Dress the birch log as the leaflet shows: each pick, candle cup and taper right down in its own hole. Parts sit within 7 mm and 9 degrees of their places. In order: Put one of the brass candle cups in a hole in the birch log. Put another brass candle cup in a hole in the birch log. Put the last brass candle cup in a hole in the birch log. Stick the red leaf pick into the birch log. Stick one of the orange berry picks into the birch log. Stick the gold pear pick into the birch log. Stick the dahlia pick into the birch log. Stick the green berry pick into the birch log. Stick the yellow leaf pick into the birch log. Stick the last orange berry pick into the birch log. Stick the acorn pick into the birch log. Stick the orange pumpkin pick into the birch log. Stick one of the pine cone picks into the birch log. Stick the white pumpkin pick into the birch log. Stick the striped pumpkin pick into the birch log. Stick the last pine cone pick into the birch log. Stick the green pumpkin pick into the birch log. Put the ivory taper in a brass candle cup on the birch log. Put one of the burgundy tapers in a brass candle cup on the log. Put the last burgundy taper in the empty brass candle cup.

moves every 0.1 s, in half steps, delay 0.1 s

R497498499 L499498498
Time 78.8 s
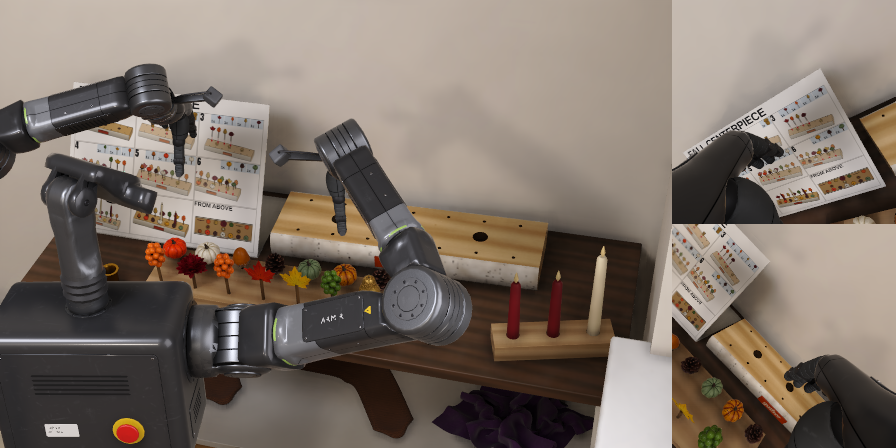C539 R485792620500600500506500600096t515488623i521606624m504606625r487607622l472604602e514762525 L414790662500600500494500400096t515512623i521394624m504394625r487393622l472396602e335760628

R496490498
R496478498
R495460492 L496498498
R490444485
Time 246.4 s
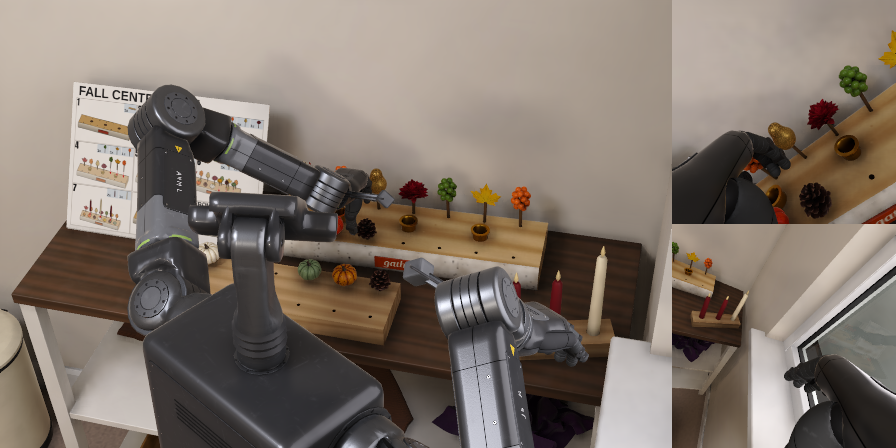C539 R539746477500600500572500569096t515488623i521606624m504606625r487607622l472604602e525729388 L482828660506597524474524406060t515491624i523416626m507416625r490460566l478461560e412742612

L382496485e370524468
L386500485e367536458
L394500486e364562449
L412502488e379578447
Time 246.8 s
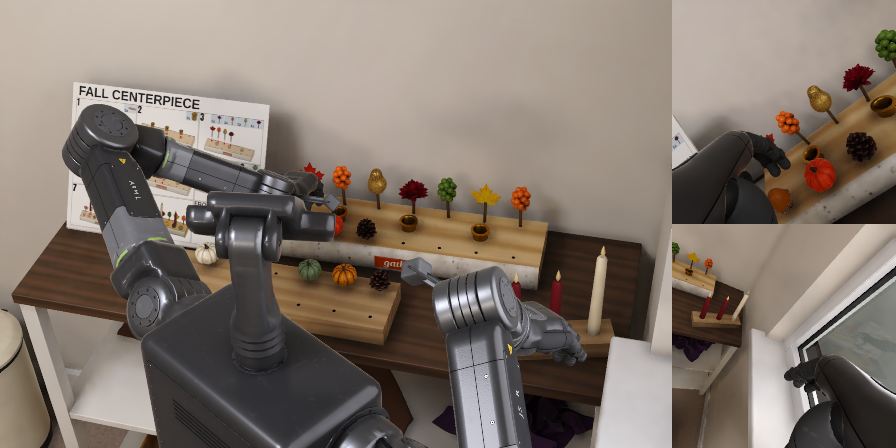C539 R539745477500600500572500569096t515488623i521606624m504606625r487607622l472604602e525729388 L460828657506597524474525406060t515491624i523416626m507416625r490460566l478461560e386749605

L436502489e417552455
L451502493500500500500e460496468
L453500495e487444475
L445498494e499420474
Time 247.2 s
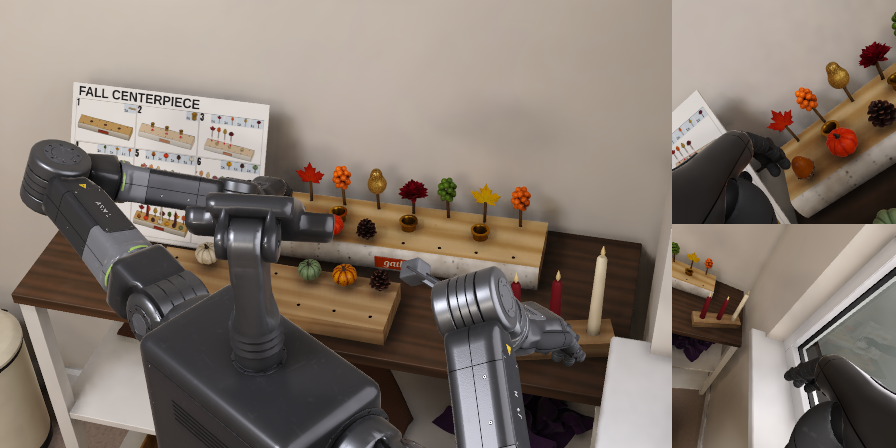C539 R539745477500600500572500569096t515488623i521606624m504606625r487607622l472604602e525728388 L451829656507597524474525407060t515491624i523416626m507416625r490460566l478461560e375752598

L422498491e496410462
L398498487e486416449
L384502485
L387512482
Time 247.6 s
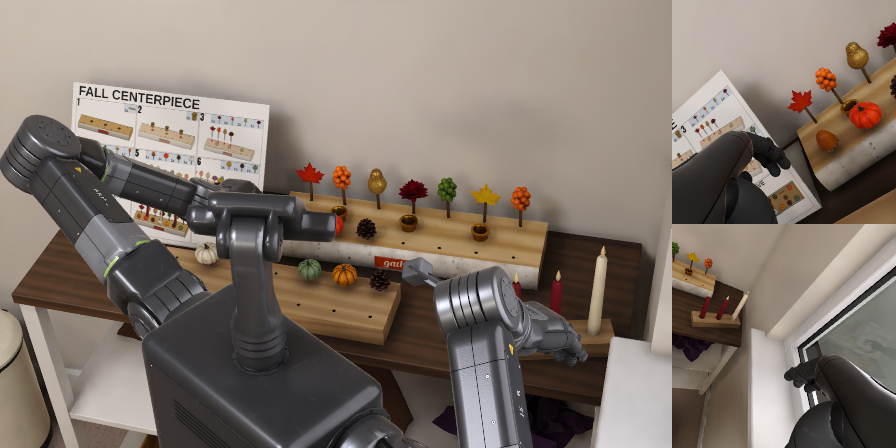C539 R539745477500600500572500569096t515488623i521606624m504606625r487607622l472604602e525728388 L433828654507597524474525407060t515491624i523416626m507416625r490460566l478461560e372737590

L406524486
L429532492
L459534494
L482530498
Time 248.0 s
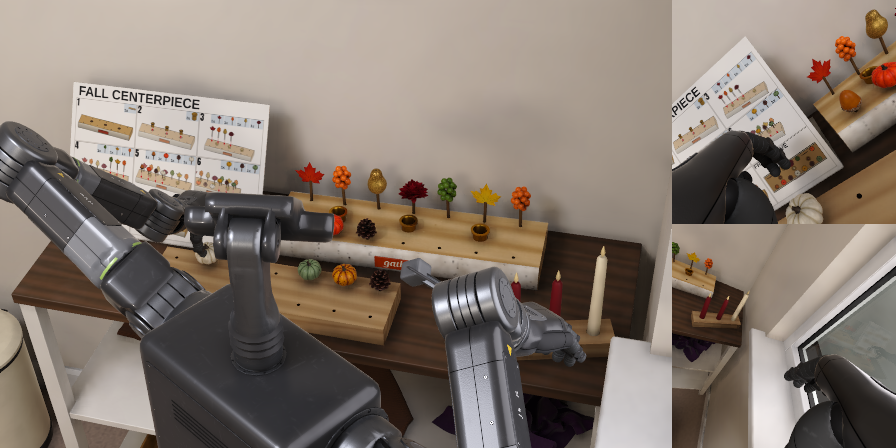C539 R539745477500600500572500569096t515488623i521606624m504606625r487607622l472604602e525728388 L418834652507597524474525407060t515491624i523416626m507416625r490460566l478461560e367737584

L496518498
hold
L502500500
hold
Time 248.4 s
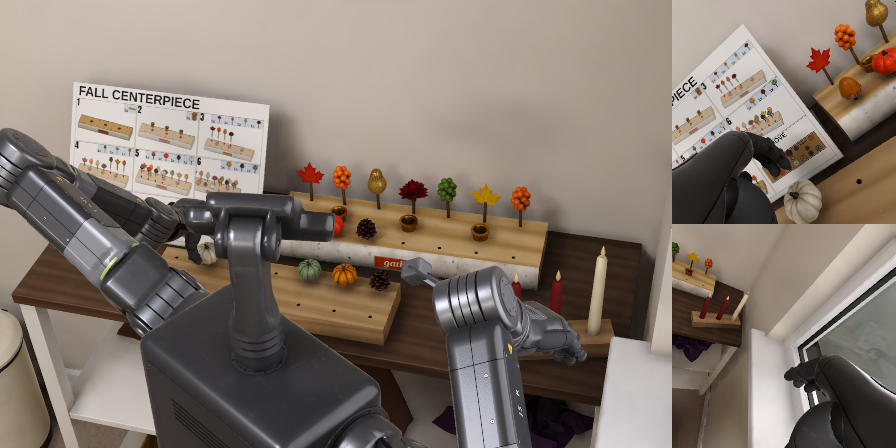C539 R539745477500600500572500569096t515488623i521606624m504606625r487607622l472604602e525728388 L417836652506597524474524407060t515491624i523416626m507416625r490460566l478461560e366739584

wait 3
L502498502
hold
hold
L504510504t500494500i500504500m500505500
L504522504498500500500
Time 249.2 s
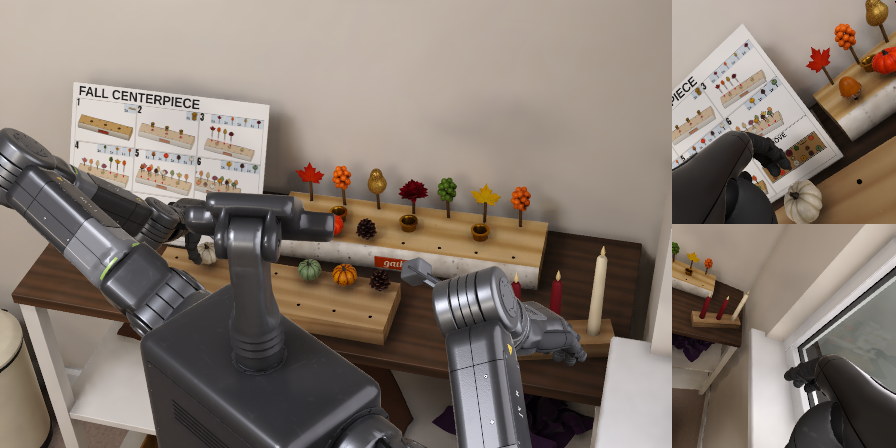C539 R539745477500600500572500569096t515488623i521606624m504606625r487607622l472604602e525728388 L417837653506597524474524406058t515490624i523416626m507417625r490460566l478461560e366739584

L505530506t500494500i500504500m500505500
L504526504t500496500i500505500m500505500
L504520504t500496500i500505500m500505500
L504514502i500505500m500505500
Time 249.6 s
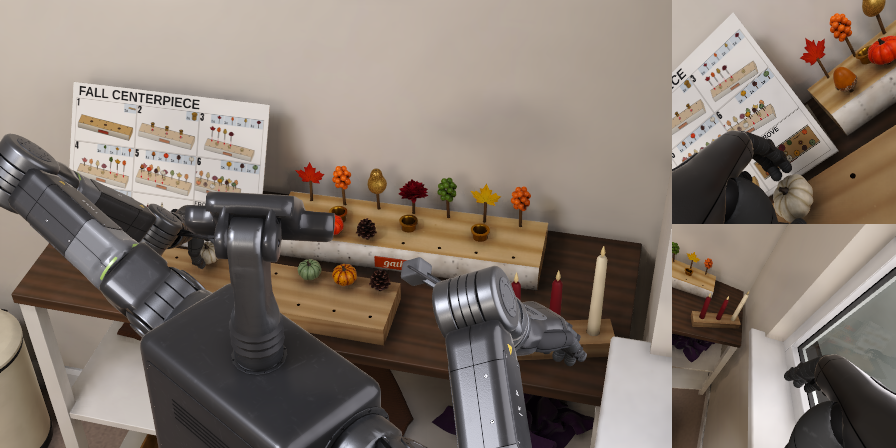C539 R539745477500600500572500569096t515488623i521606624m504606625r487607622l472604602e525728388 L418842653506597523474524406045t515483624i523423626m507424625r490460566l478461560e366744587

Lt500496500i500506500m500505500
Lt500501500i500506500m499500500
Lt500498500i500502499m500502499
L502500500t500492499i500503499m500504499r500500498l501500498
Lt501486498i499506498m500507498r500500497
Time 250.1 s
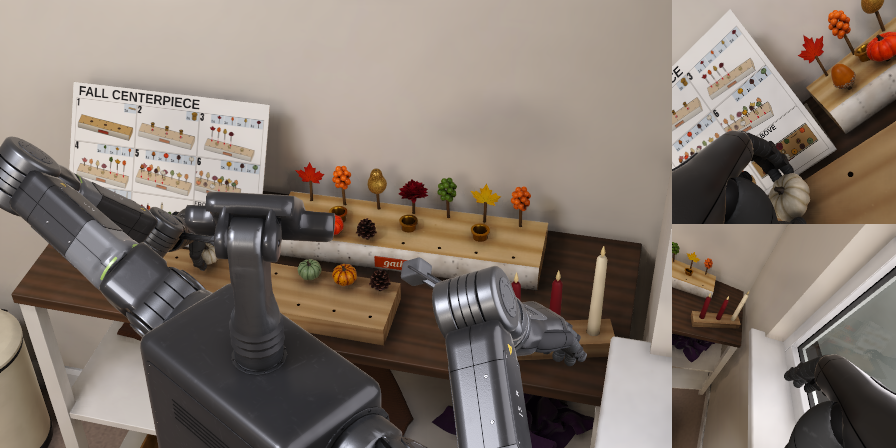C539 R539745477500600500572500569096t515488623i521606624m504606625r487607622l472604602e525728388 L418843653506597523474524406041t515482624i524426625m506426625r490460565l479461559e366745587

L502498500t501486498i499507499m500507498l501500497
L502488500t501486498i499508499m500508498r500500497
L502474500r500500497l501500498
L502454500l500500498
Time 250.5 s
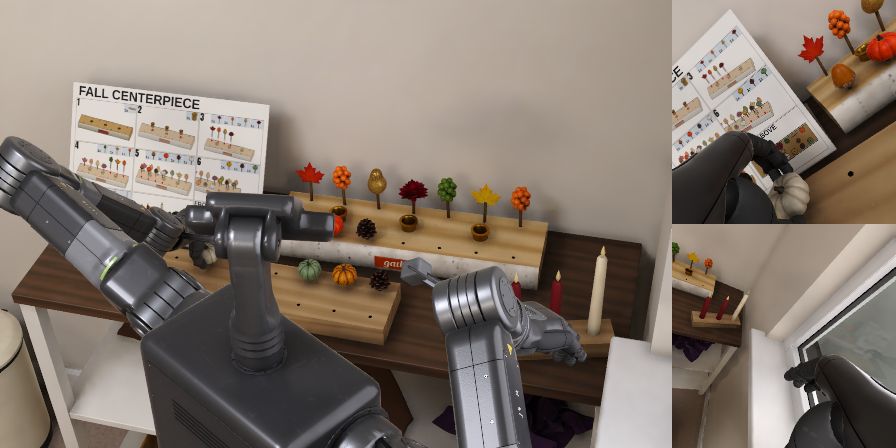C539 R539745477500600500572500569096t515488623i521606624m504606625r487607622l472604602e525728388 L418841653506597523474524406040t515481624i524426625m507426625r490460561l479461556e366744587

L506436497r500500497l500500498
L519420488500498500500e517430474
L537416474500496500500r500499497l500499498e525424475
L561434453500496500500e528440485
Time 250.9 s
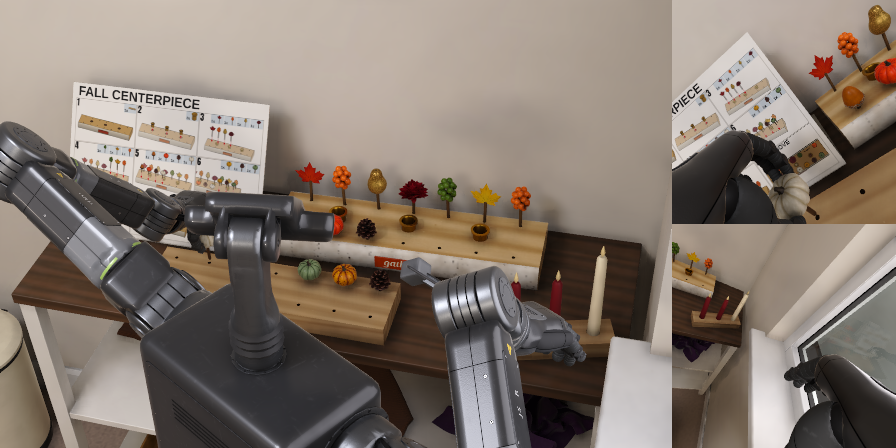C539 R539745477500600500572500569096t515488623i521606624m504606625r487607622l472604602e525728388 L420828651506597523476524406040t515481624i524427625m507427625r490460559l479460554e369732582

L578458439500494500500e524466499
L591480430500494500500r500499499l500499498e520494518
L595490429500492500500e518518536
L600496437500494500500e516546553
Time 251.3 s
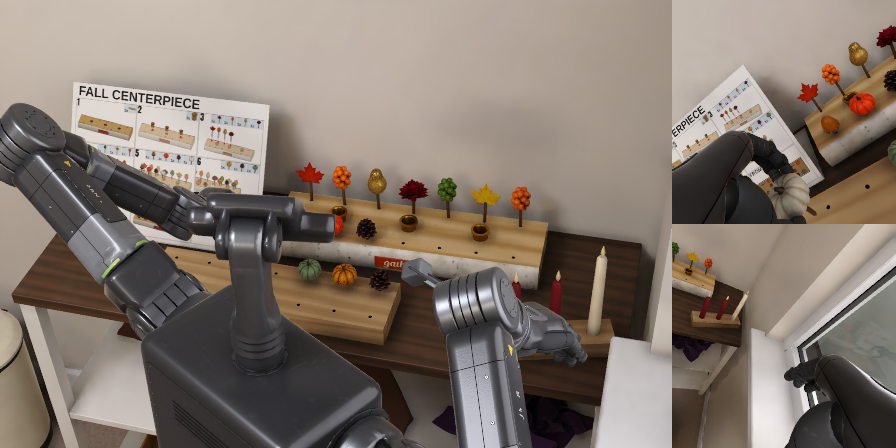C539 R539745477500600500572500569096t515488623i521606624m504606625r487607622l472604602e525728388 L438822636505597524480524405040t515481624i524427625m507427625r490459557l478459551e373729585

L599496447498494500500r500499499
L579496467498494500500e504588556
L555496486e494592541
L542498495e489598529
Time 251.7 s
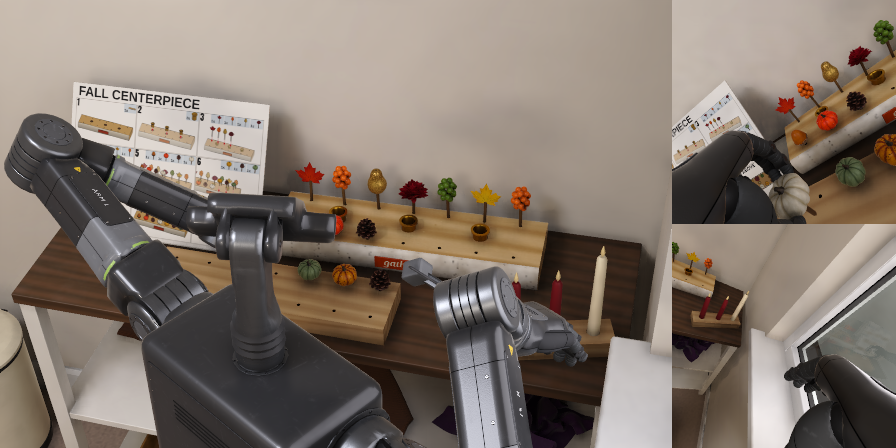C539 R539745477500600500572500569096t515488623i521606624m504606625r487607622l472604602e525728388 L452821630504597523483523404040t515481624i524427625m507427625r490458556l478459551e374744595

L542498497502500500500e483642524
L538498498502498500500e487694513
L530498501500496500500e502718498
L539498504500496500500e538706498
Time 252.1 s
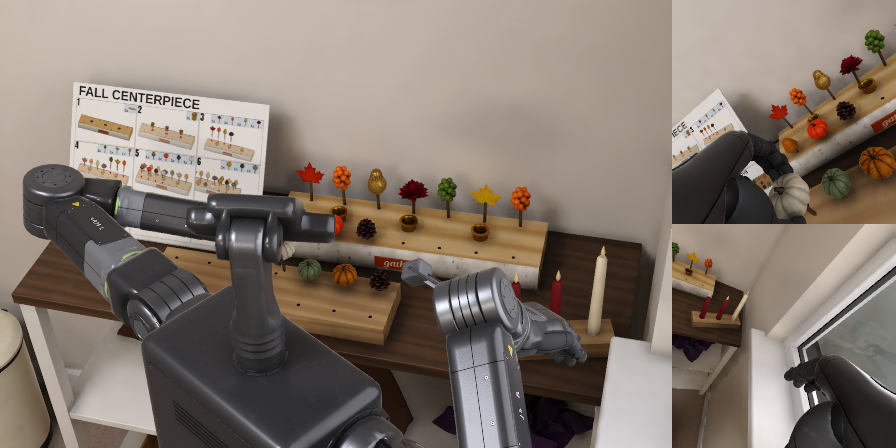C539 R539745477500600500572500569096t515488623i521606624m504606625r487607622l472604602e525729388 L457821630504597524485524404040t515481624i524427625m507427625r490458556l478459551e372777598

L557500510500496500500
L576498516500496500500
L587496527500496500500
L595496540500496500500
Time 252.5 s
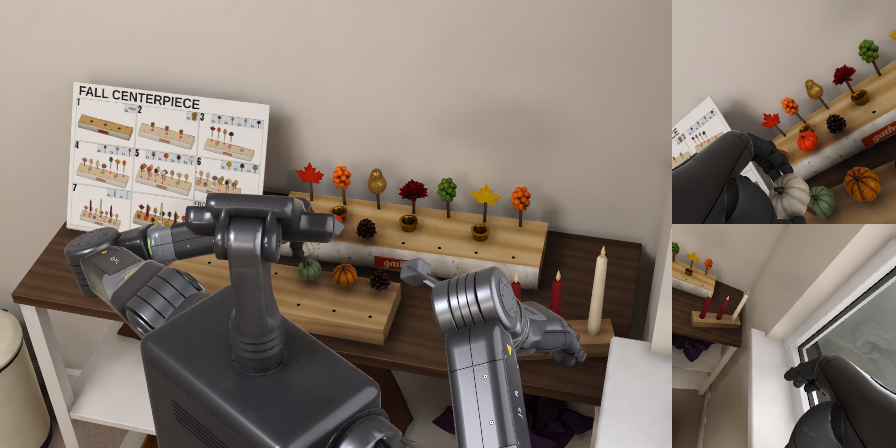C539 R539745477500600500572500569096t515488623i521606624m504606625r487607622l472604602e525728388 L469821632503597523487523404040t515481624i524427625m507427625r490458556l478459551e390804601

L600496551500496500500
L601494559502494500500
L599496561502494500500
L600496565502494500500e607502518
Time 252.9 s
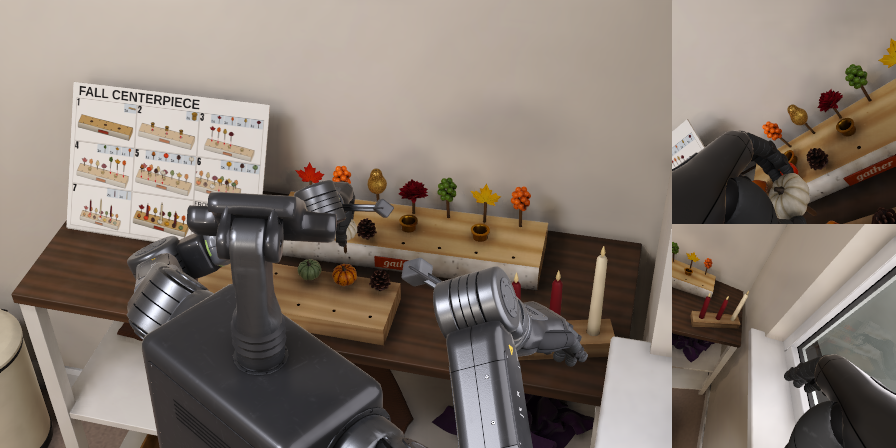C539 R539745477500600500572500569096t515488623i521606624m504606625r487607622l472604602e525729388 L491820644502597523491523403040t515481624i524427625m507427625r490458556l478459551e413811605

L596502564e598494513
L591508562502496498500e591492508
L578522554502496498500e574496500
L559534542502496498500
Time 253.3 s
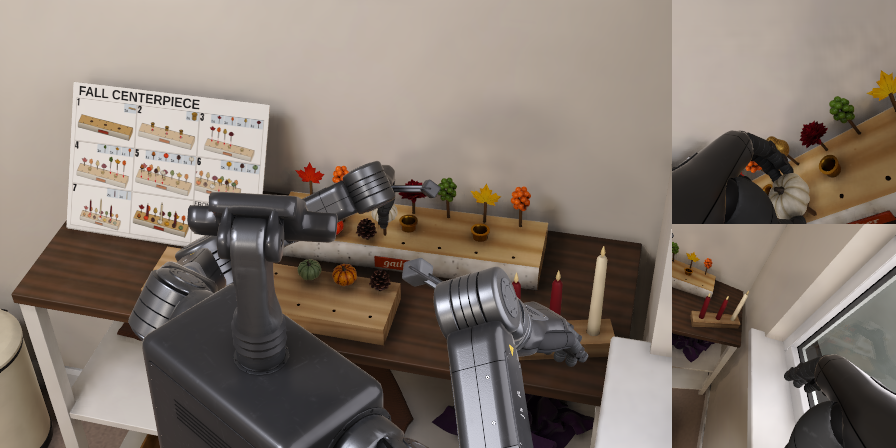C539 R539746477500600500572500569096t515488623i521606624m504606625r487607622l472604602e525729388 L507821653501597523493523403040t515481624i524427625m507427625r490458556l478459551e432810607

L535538526
L516536514
L503524508
hold
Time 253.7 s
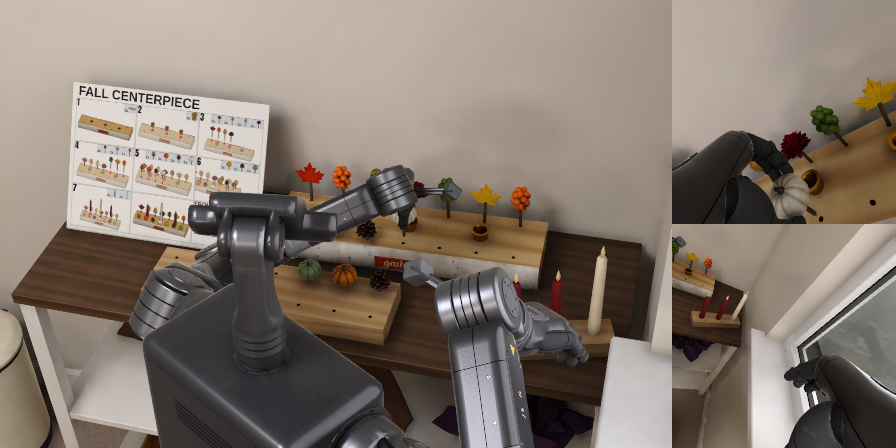C539 R539746477500600500572500569096t515488623i521606624m504606625r487607622l472604602e525728388 L512827656501597524494524403040t515481624i524427625m507427625r490458556l478459551e435811605

hold
hold
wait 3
L498500500
hold
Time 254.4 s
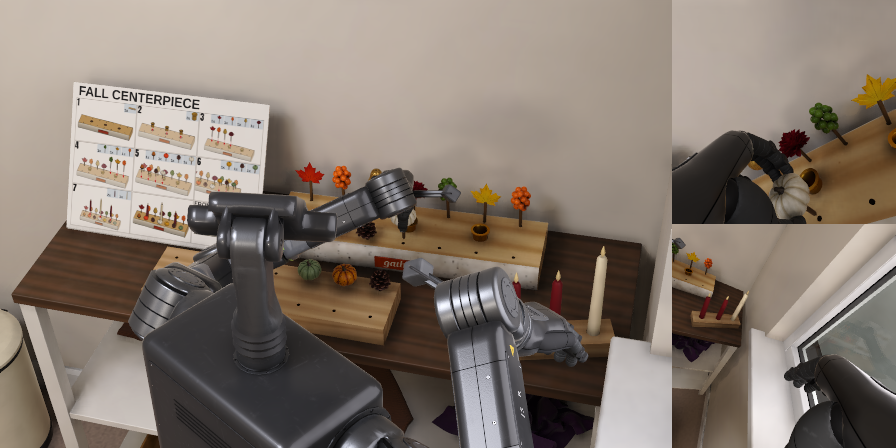C539 R539746477500600500572500569096t515488623i521606624m504606625r487607622l472604602e525728388 L511828657502597524494524403040t515481624i524427625m507427625r490458556l478459551e435811605

hold
hold
L500502502
L500506502
L500510500
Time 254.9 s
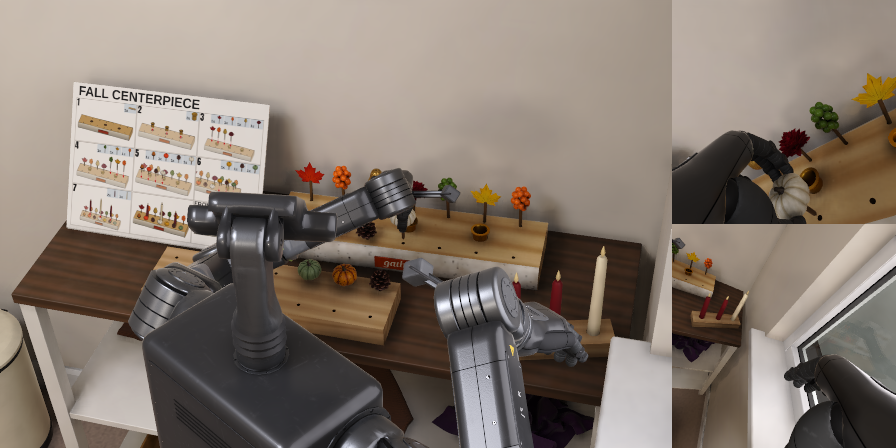C539 R539746477500600500572500569096t515488623i521606624m504606625r487607622l472604602e525728388 L511828657502597524494524403040t515481624i524427625m507427625r490458556l478459551e435812605

L500512500
L500512500
L500512502
L500512500
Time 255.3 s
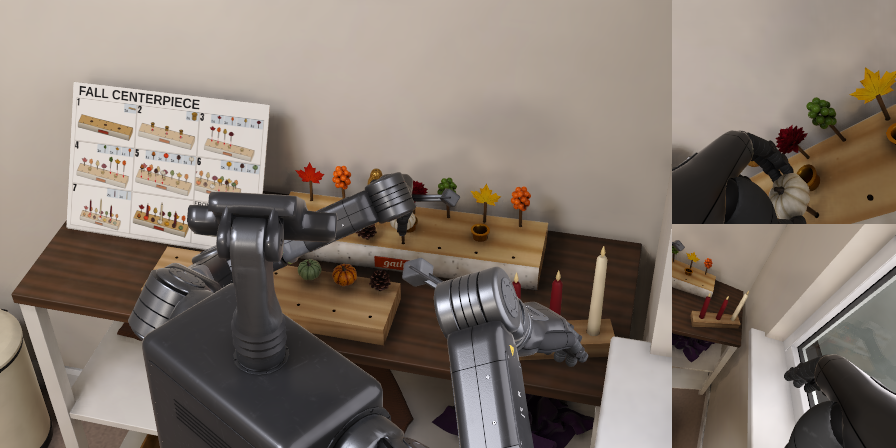C539 R539746477500600500572500569096t515488623i521606624m504606625r487607622l472604602e525728388 L511831657502597524494524403040t515481624i524427625m507427625r490458556l478459551e434813605

L500510500
L500510500
L500510502
L500512502
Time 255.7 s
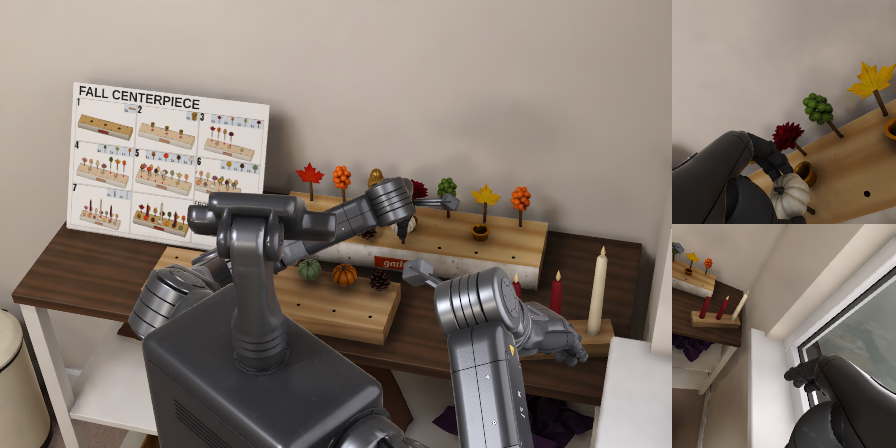C539 R539746477500600500572500569096t515488623i521606624m504606625r487607622l472604602e525728388 L511833657502597524494524403040t515481624i524427625m507427625r490458556l478459551e434813604

L500512502
L500512500
L500512500
L500512500
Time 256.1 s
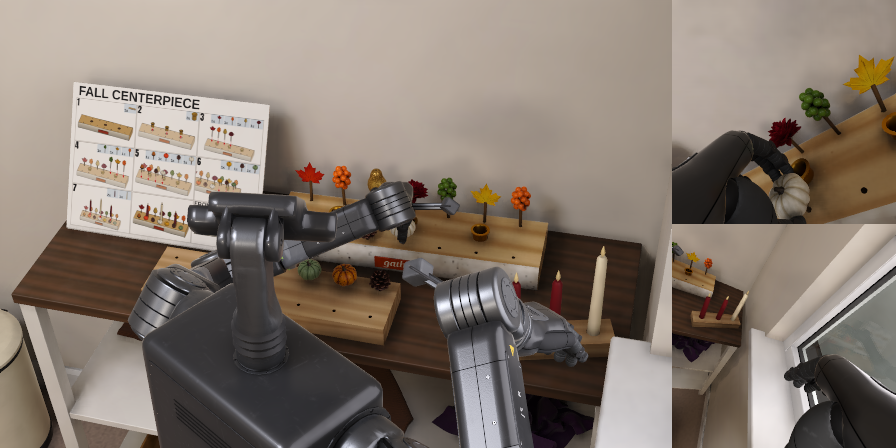C539 R539746477500600500572500569096t515488623i521606624m504606625r487607622l472604602e525728388 L511836657502597524494524403040t515481624i524427625m507427625r490458556l478459551e434814604

L500512502
L498512502
L498512502
L500510500
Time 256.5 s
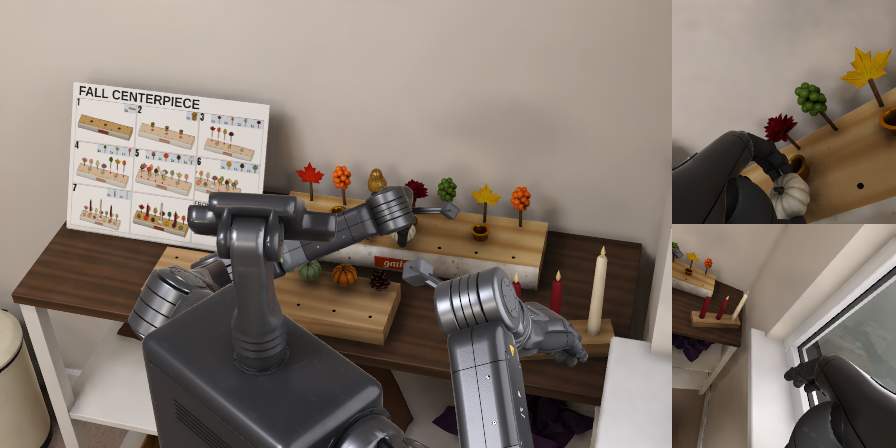C539 R539746477500600500572500569096t515488623i521606624m504606625r487607622l472604602e525728388 L511838657502597524494524403040t515481624i524427625m507427625r490458556l478459551e433815603

L500510500
L500510500
hold
hold
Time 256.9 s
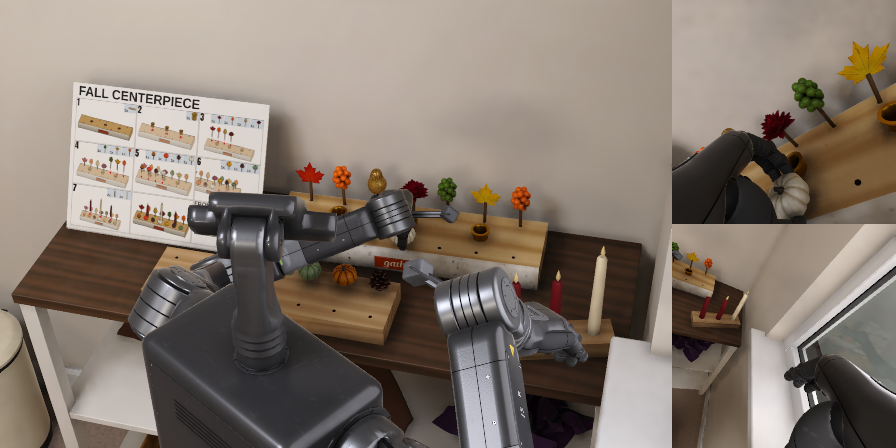C539 R539746477500600500572500569096t515488623i521606624m504606625r487607622l472604602e525728388 L511839657502597524494524403040t515481624i524427625m507426625r490458556l478459551e433816603

L500500502
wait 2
L500500500
Lt501485497m500506499r499499499
hold
Lt501491498i500504499m500504499
Lt500499500i500501500m500501500r501501500
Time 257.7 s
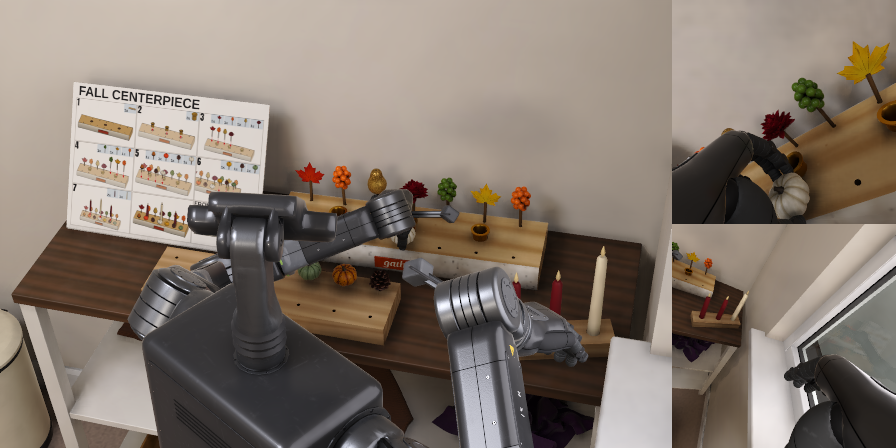C539 R539746477500600500572500569096t515488623i521606624m504606625r487607622l472604602e525728388 L511839657502597524494524403042t515482624i524425626m507425625r490458556l478459551e433816603

Lt500501500i500499500m500500499
Lt500502500i500499500m500499500
Lt500502500i500498500m500498500
Lt500503500i500498500m500497500
Lt500507500i500493500m500493500r500501502l500501502
Li500492500m500493500r500501506l500501503
Li500494500r499501505l501503504
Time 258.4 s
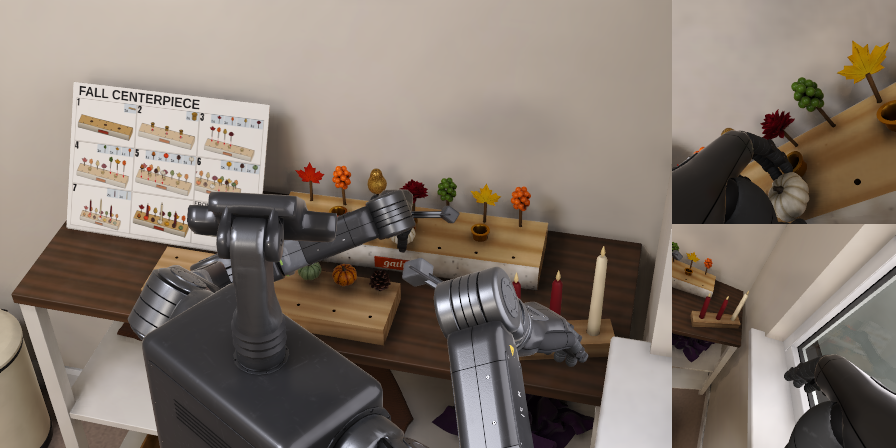C539 R539746477500600500572500569096t515488623i521606624m504606625r487607622l472604602e525728388 L511839657502597524494524403055t515488624i524418626m507418625r491459558l478459553e433816603

Ll501501505
Lr500500502
Lr500500502l500499503
Lr500500502l500500502
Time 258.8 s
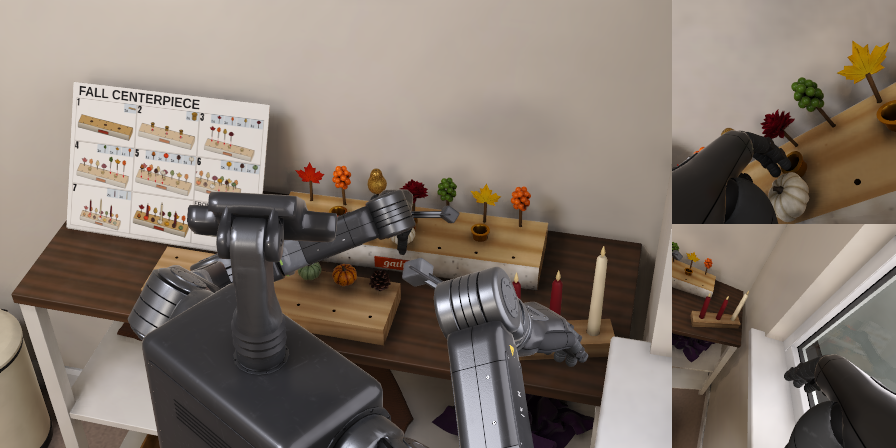C539 R539746477500600500572500569096t515488623i521606624m504606625r487607622l472604602e525728388 L511839657502597524494524403059t515490624i524416626m507417625r490460563l478460558e433816603

Lr500500502
L500494502r500500502l500500501
L500484502r500500502
L498470500
L496454496
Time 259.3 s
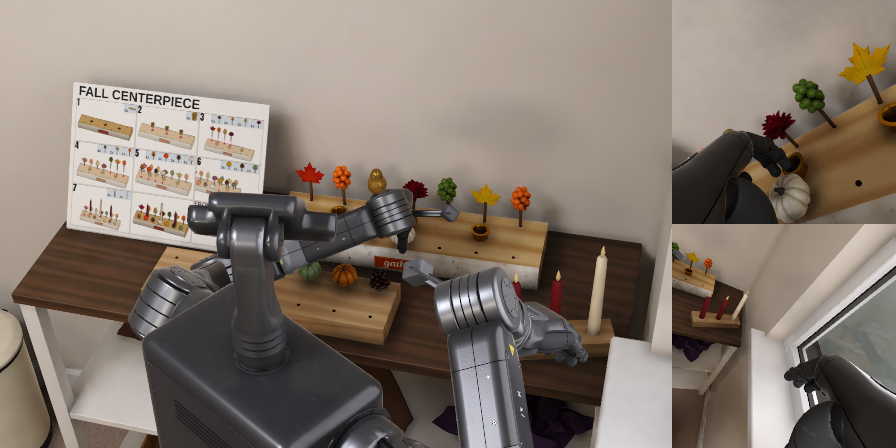C539 R539746477500600500572500569096t515488623i521606624m504606625r487607622l472604602e525728388 L511837657502597524494524403059t515490624i524416626m507417625r490460566l478461559e433815603

L484448486500506500500
L460458464500518500500
L431476443498528500500
L418490433498534500500e371492496
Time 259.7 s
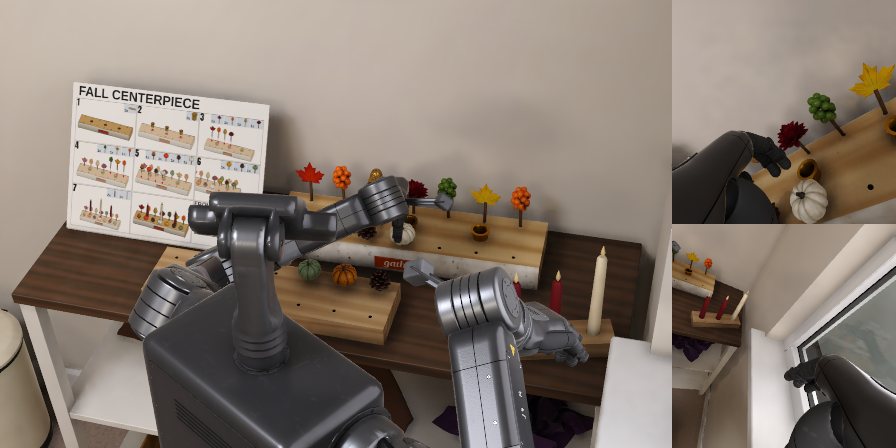C539 R540746477500600500572500569096t515488623i521606624m504606625r487607622l472604602e525728388 L506829652503597524488524404059t515490624i524416626m507417625r490460566l478461559e424814604

L416500431500536500500e362480489
L418510431500534502500e361468483
L424518436498532502500
L440526448498526500500
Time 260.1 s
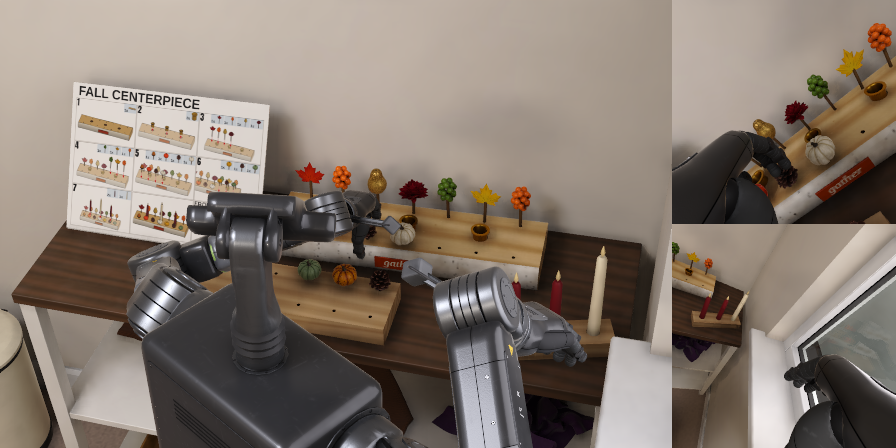C539 R539745477500600500572500569096t515488623i521606624m504606625r487607622l472604602e525728388 L490829639508597524467525409059t515490624i524416626m507417625r490460566l478461559e398809602

L460532464498518500500
L480532480498510500500
L491526491
hold
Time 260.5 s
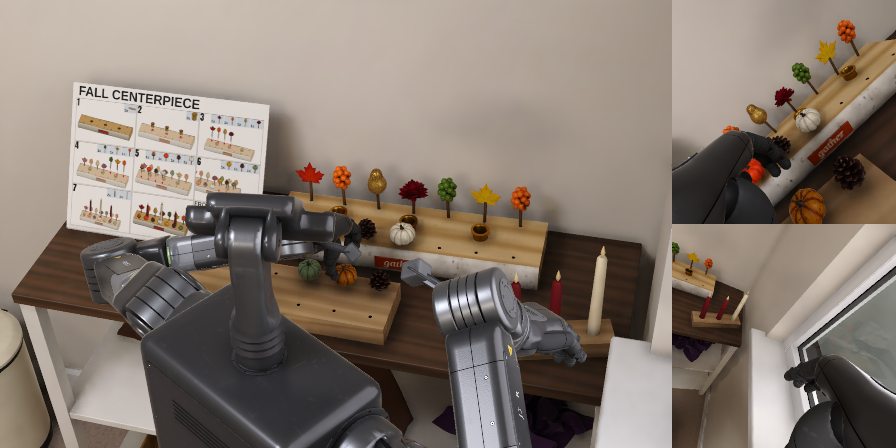C539 R539745477500600500572500569096t515488623i521606624m504606625r487607622l472604602e525728388 L482835633511597522456524413059t515490624i524416626m507417625r490460566l478461559e387805599

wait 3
L502500502
hold
L504500502
hold
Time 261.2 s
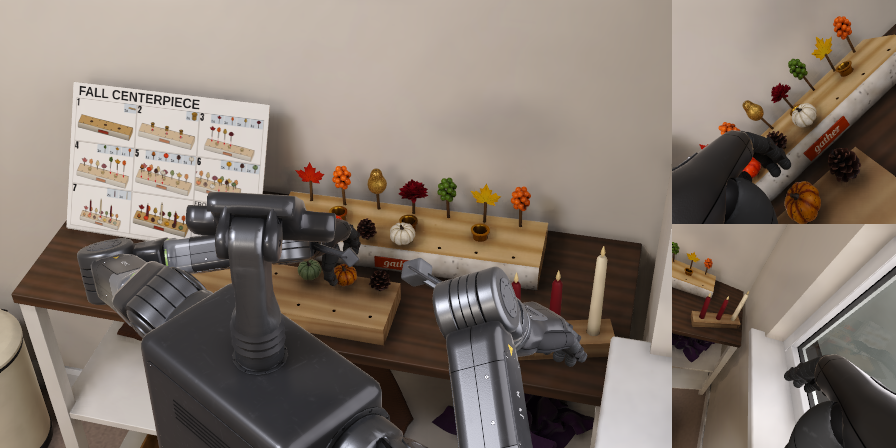C539 R539745477500600500572500569096t515488623i521606624m504606625r487607622l472604602e525728388 L482836633511597521456524413059t515490624i524416626m507417625r490460566l478461559e387805599

hold
hold
L502514504500502500500t500495500i500504500m500504500
L503528506i500505500m500505500
L503534506500502500500t500495500m500505500
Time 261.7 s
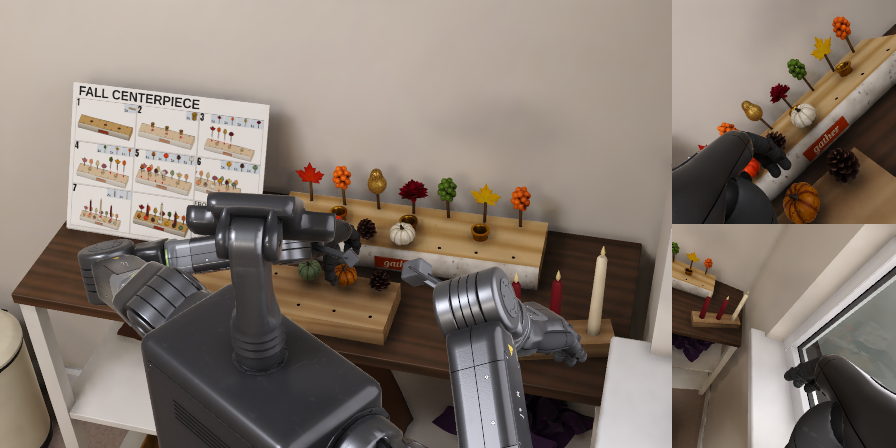C539 R539745477500600500572500569096t515488623i521606624m504606625r487607622l472604602e525728388 L482838633511597521456524414053t515487624i524419626m507420625r490460566l478461559e387805599

L502530504t500496500i500505500m500505500
L502522502t500496500i500505500m500505500
L502516502t500496500i500506500m500505500
L502508502t500496500i500506500m500505500
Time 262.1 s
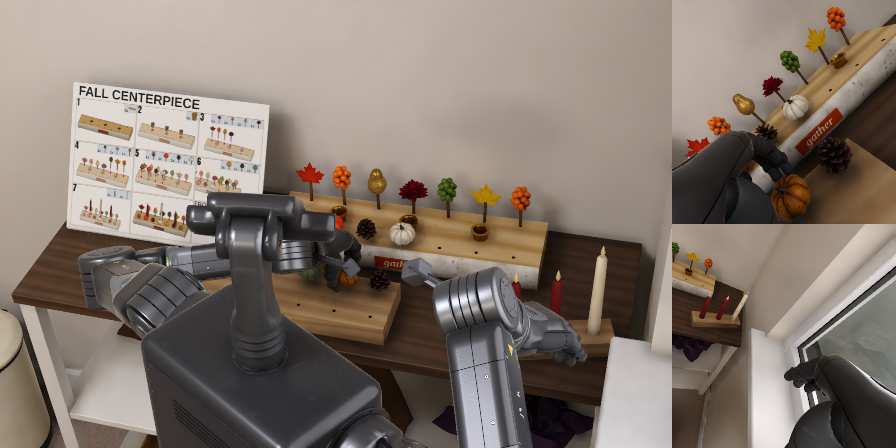C539 R539745477500600500572500569096t515488623i521606624m504606625r487607622l472604602e525728388 L483843634511597522455524414041t515482624i524426626m507425625r490460566l478461559e387807597

Lt500496500i500506500m499500500
Lt500499500i500502500m500501500
Lt500495499i499503499m500504499r500500499
Lt501490498i499506498m500507498r500500497l501500497
L502498500t501487498i499508498m500508498
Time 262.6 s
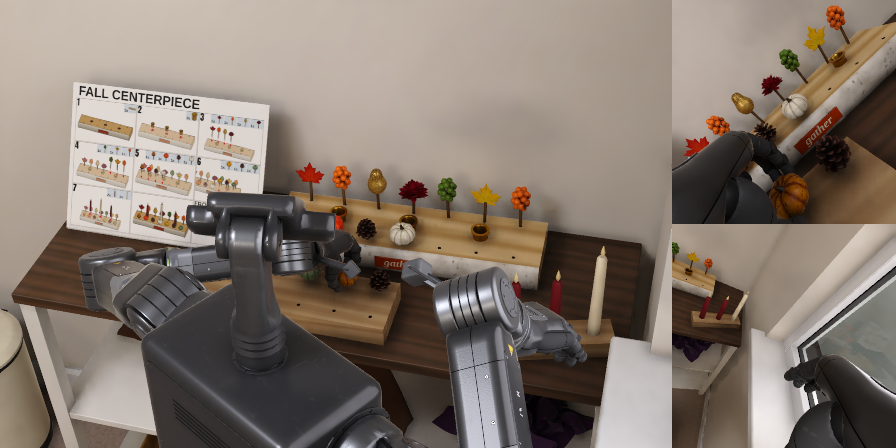C539 R539745477500600500572500569096t515488623i521606624m504606625r487607622l472604602e525728388 L483843634511597522455524414039t515480624i524427625m506426625r490460565l478460559e387807597

L502490500r500500497
L502476500r500500497l501500498
L502454502l501500498
L506438503r500500497l500500498
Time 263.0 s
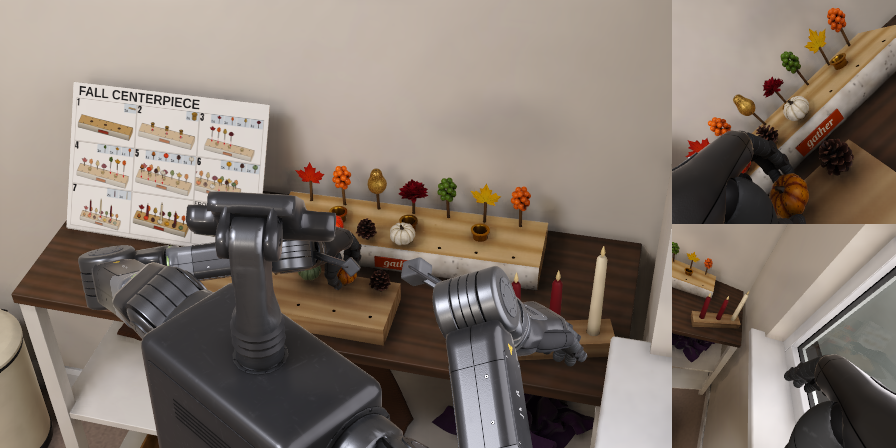C539 R539745477500600500572500569096t515488623i521606624m504606625r487607622l472604602e525728388 L483840634511597521455524414038t515480624i524428625m506427625r490460561l479460555e387806598

L532436515
L561446527r500499497l500500498
L591466540
L606478545
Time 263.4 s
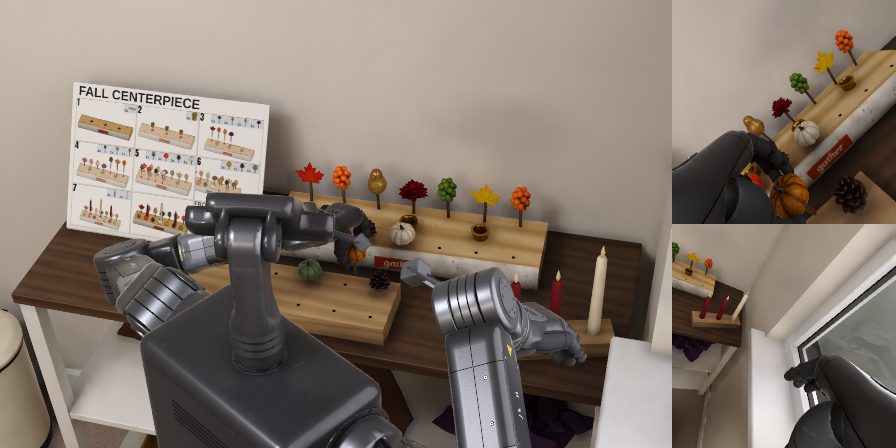C539 R539745477500600500572500569096t515488623i521606624m504606625r487607622l472604602e525728388 L492829638511597521455524414038t515480624i524428625m506427625r490459558l479460553e400809602

L610488546r499499498l500499499e617520521
L608488546
L604490545
L597492542t501487498r500498499l500499499
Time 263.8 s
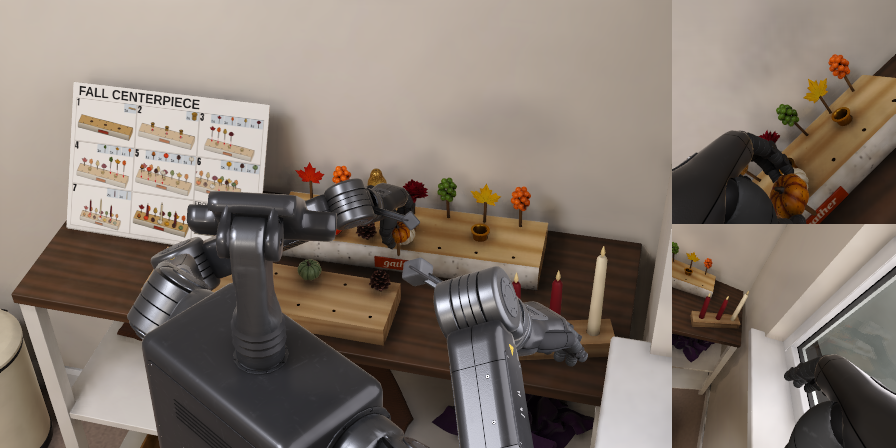C539 R539745477500600500572500569096t515488623i521606624m504606625r487607622l472604602e525728388 L513827646511597521455523414038t515480624i524428625m506427625r490458556l478459552e422812605

L582498535
L566502531
L543510521
L524512513
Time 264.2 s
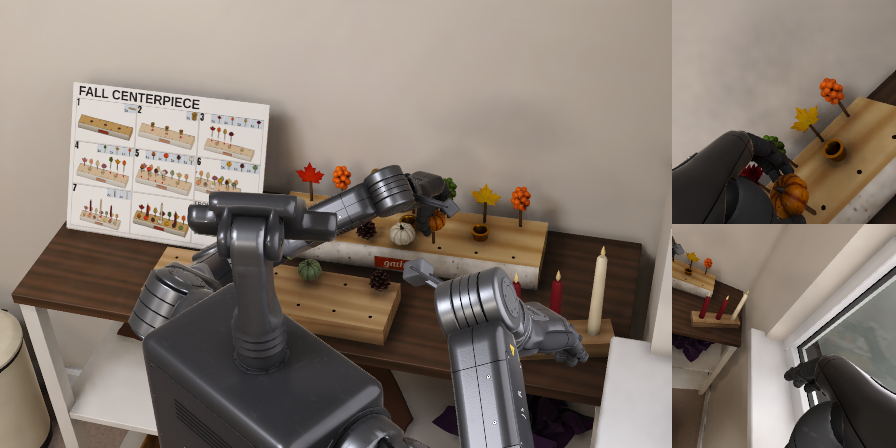C539 R539746477500600500572500569096t515488623i521606624m504606625r487607622l472604602e525728388 L527827651511597521455523414038t515480624i524428625m506427625r490457556l478459551e437811605

hold
L502504502
hold
hold
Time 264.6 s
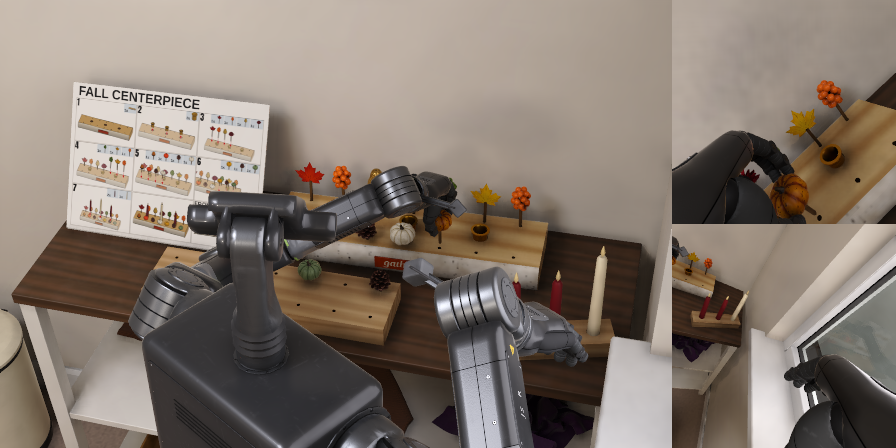C539 R539746477500600500572500569096t515488623i521606624m504606625r487607622l472604602e525728388 L528828652511597521455524414038t515480624i524428625m506427625r490457556l478459551e437811605

hold
L500500500
L498504500
L498508500
L498510500
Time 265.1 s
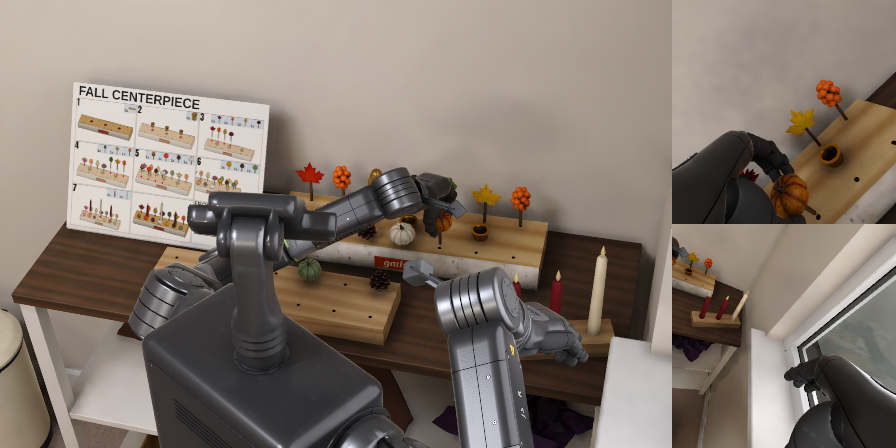C539 R539746477500600500572500569096t515488623i521606624m504606625r487607622l472604602e525728388 L528830652511597521455524414038t515480624i524428625m506427625r490457556l478459551e437812605

L500510500
L500510502
L500510502
L500512502
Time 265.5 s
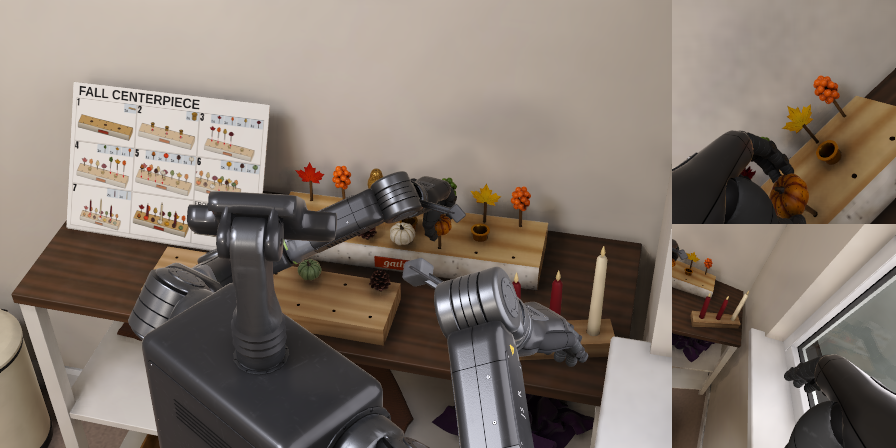C539 R539746477500600500572500569096t515488623i521606624m504606625r487607622l472604602e525728388 L528831652511597521455524414038t515480624i524428625m506427625r490457556l478459551e437812604

L500512500
L500512500
L500512500
L500512500
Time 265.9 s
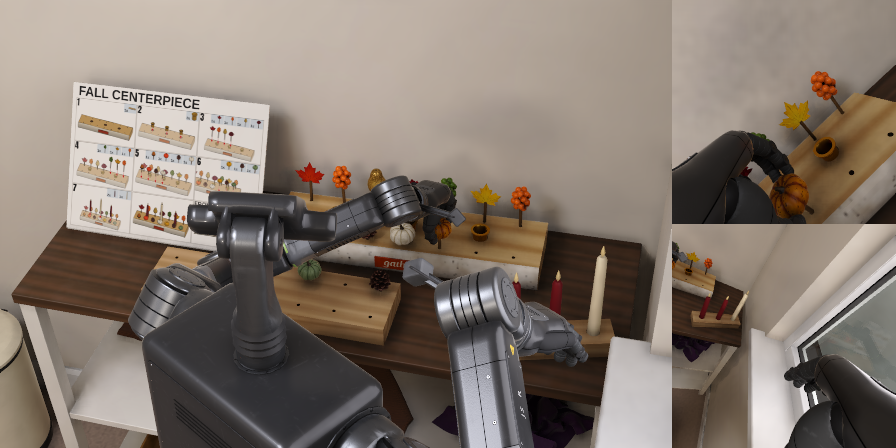C539 R539746477500600500572500569096t515488623i521606624m504606625r487607622l472604602e525728388 L528834652511597521455524414038t515480624i524428625m506427625r490457556l478459551e436813604

L500512502
L500512502
L500512500
L500510500
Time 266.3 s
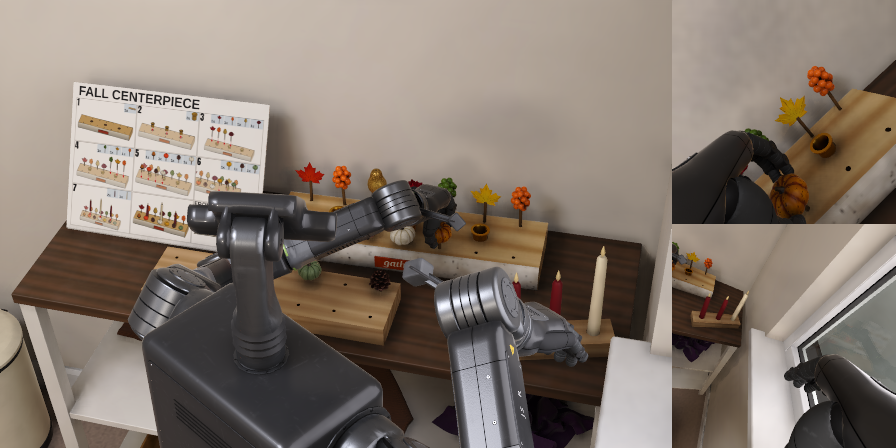C539 R539746477500600500572500569096t515488623i521606624m504606625r487607622l472604602e525728388 L528836652511597521455524414038t515480624i524428625m506427625r490457556l478459551e436814603

L500512500
L500512500
L500512500
L500510500
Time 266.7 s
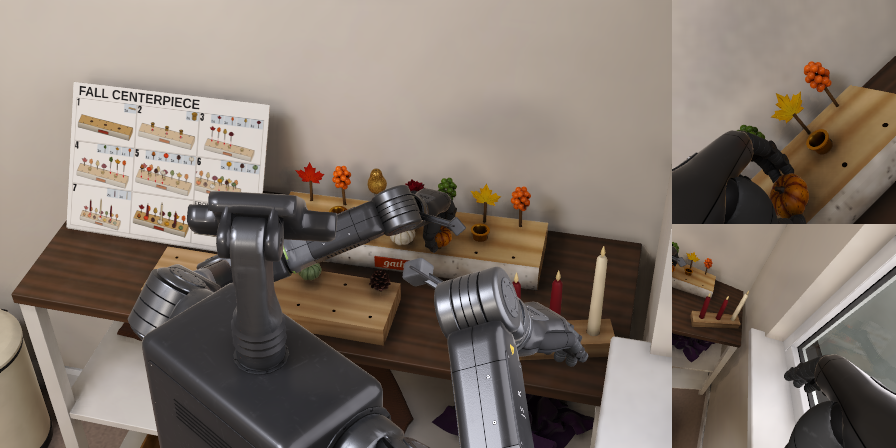C539 R539746477500600500572500569096t515488623i521606624m504606625r487607622l472604602e525728388 L528839652511597521455524414038t515480624i524428625m506427625r490457556l478459551e436815602

L500510500
hold
hold
hold
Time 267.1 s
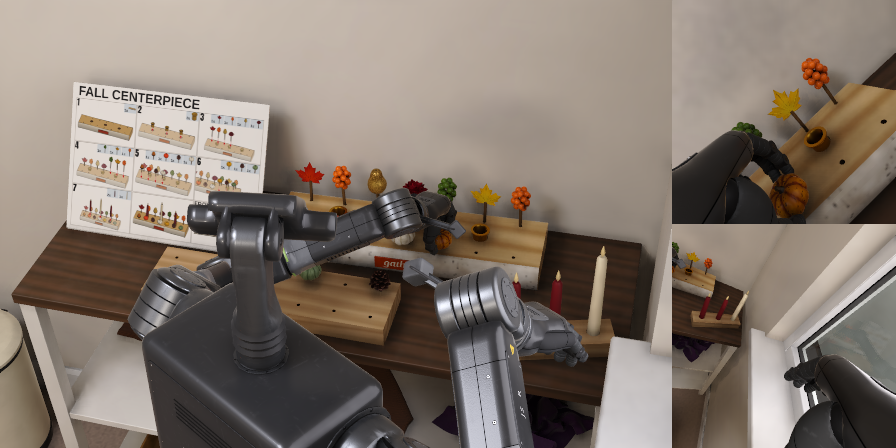C539 R539746477500600500572500569096t515488623i521606624m504606625r487607622l472604602e525728388 L528840652511597521455524414040t515481624i524427625m506426625r490457556l478459551e436816602

Lt501493499i499504499m500503499
Lt500501500i500501500m500501500
Li500499500m500499500
Lt500502500i500499500m500499500
Lt500502500i500498500m500498500
Lt500503500i500497500m500498500
Lt500506500i500493500m500494500r500502504l500501501
Li500495500l501502505
